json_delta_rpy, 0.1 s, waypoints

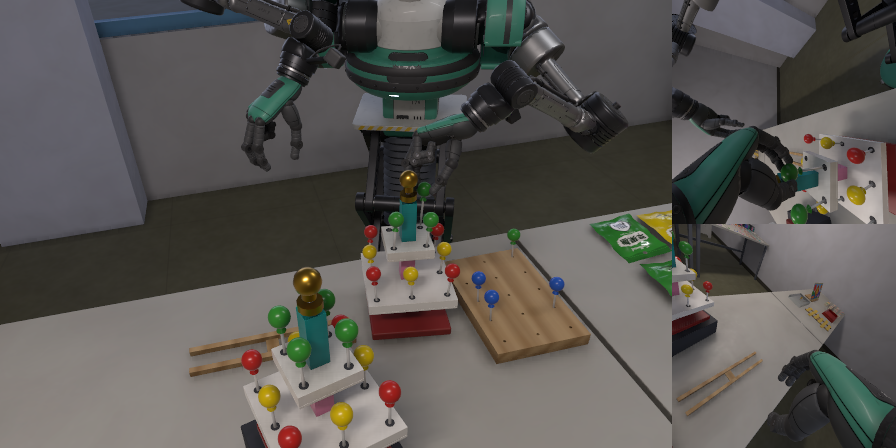R 507 -189 323, 6 6 -100, 70 -71 0, 45, tips 15 17 125, 23 77 125, 7 77 125, -10 41 66, -22 39 59. L 484 69 269, 53 -22 -82, 40 91 1, 18, tips 15 -29 124, 24 -63 125, 6 -61 126, -10 -43 56, -22 -42 51. Base. Camera 1322 111 754, -80 -20 -56, -21 98 -6

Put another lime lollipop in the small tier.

{"right": {"position": {"x": 0.1, "y": 0.6, "z": -0.1}, "rotation": {"roll": -0.1, "pitch": 0.0, "yaw": -0.3}, "thumb": {"thumb_x": 0.0, "thumb_y": -0.2, "thumb_z": -0.2}, "index": {"index_x": 0.3, "index_y": -0.4, "index_z": 0.2}, "middle": {"middle_x": -0.1, "middle_y": -0.9, "middle_z": 0.1}, "ring": {"ring_x": -0.1, "ring_y": -0.1, "ring_z": -0.1}, "little": {"little_x": 0.5, "little_y": 0.0, "little_z": -0.3}}, "left": {"position": {"x": 1.9, "y": -0.2, "z": -0.6}, "rotation": {"roll": 0.1, "pitch": 1.4, "yaw": -0.2}, "grip": 0.03, "thumb": {"thumb_x": 0.2, "thumb_y": -10.8, "thumb_z": -2.9}, "index": {"index_x": -1.1, "index_y": 5.0, "index_z": -1.0}, "middle": {"middle_x": -0.3, "middle_y": 4.9, "middle_z": -1.1}, "ring": {"ring_x": -0.1, "ring_y": -0.2, "ring_z": -0.1}, "little": {"little_x": 0.7, "little_y": 0.9, "little_z": 0.7}}, "base": {"forward": 0.1, "left": 0.0, "turn_left": 0.0}}
